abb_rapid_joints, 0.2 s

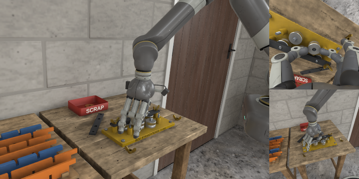R joints 17 33 39 114 -44 51 -61, 531 125 57, 0 -1 -100, 3 100 -1, 34, tips 0 -29 159, 30 95 176, 0 28 160, -30 95 177. Torso joints 706. Base. Camera 271 875 436, 34 -89 -30, -92 -38 7
MoveAbsJ [17.3,33.3,39.2,114.2,-44.5,50.5,-60.8], vmax, fine, tool0;
g_MoveTo 33.5;
Set_thumb [0.0,-29.3,158.9];
Set_index [30.3,95.0,176.0];
Set_middle [0.0,27.5,160.2];
Set_ring [-30.3,94.6,176.7];
Set_torso [706.4];
Set_base [0.0,0.0,0.0];

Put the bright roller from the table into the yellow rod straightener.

MoveAbsJ [16.6,34.3,38.3,114.6,-45.2,48.9,-59.4], vmax, fine, tool0;
g_MoveTo 18.7;
Set_thumb [0.0,-11.0,148.6];
Set_index [30.3,94.9,176.0];
Set_middle [0.0,0.3,145.7];
Set_ring [-30.3,94.5,176.8];
